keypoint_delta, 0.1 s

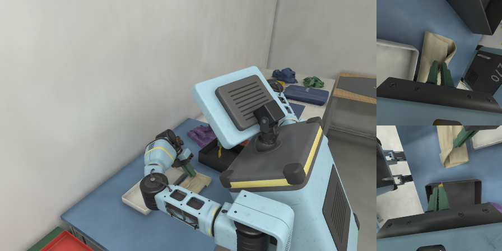R 145 654 958, -2 96 -29, -83 14 54, 1. L 13 777 891, 56 81 -19, 72 -59 -37, 9. Base. Camera 821, 0 50 86, 100 1 0

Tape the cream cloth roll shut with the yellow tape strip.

R496500503500500501507500496 L498495502503498498496503502
